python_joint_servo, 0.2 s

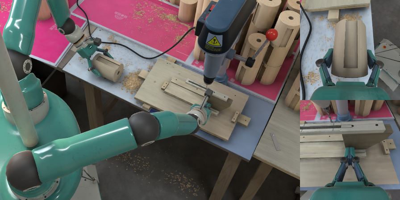R joints -6 73 71 101 17 38, 719 36 33, 58 58 -57, 71 -70 0, 0. L joints 55 36 127 81 34 -4, 382 350 8, 54 -46 -70, -71 -70 -9, 83. Torso joints 531. Camera 207 -738 1282, 20 56 -81, 96 -28 5
right.servo_j([-0.099, 1.265, 1.243, 1.770, 0.305, 0.656])
right.gripper.move(0.000)
left.servo_j([0.962, 0.630, 2.217, 1.413, 0.594, -0.076])
left.gripper.move(0.083)
torso.move(0.531)

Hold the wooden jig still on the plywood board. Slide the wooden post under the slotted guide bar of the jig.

right.servo_j([-0.099, 1.278, 1.230, 1.757, 0.301, 0.670])
left.servo_j([0.927, 0.564, 2.243, 1.385, 0.591, -0.002])
left.gripper.move(0.074)
